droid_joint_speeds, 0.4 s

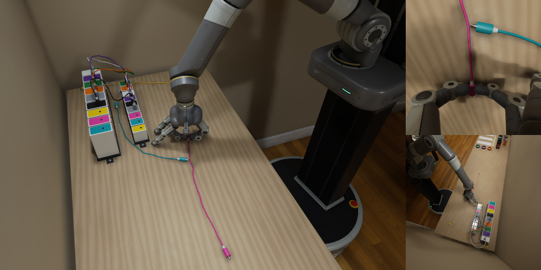R joints 17 52 -1 98 -15 35 8, 581 -196 5, -3 -6 -100, 86 -51 0, 5, tips 0 -18 156, 30 121 160, 0 11 158, -30 119 162. Torso joints 834. Base. Camera 929 532 813, -35 -62 -70, -87 50 0

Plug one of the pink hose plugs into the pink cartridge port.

[0.00, -0.18, 0.00, 0.04, -0.03, 0.16, -0.07, 1.00, 0.000, 0.006, -0.003, 0.000, -0.026, 0.016, 0.000, -0.005, -0.001, 0.000, -0.027, 0.017, 0.000, 0.000, 0.000, 0.000]
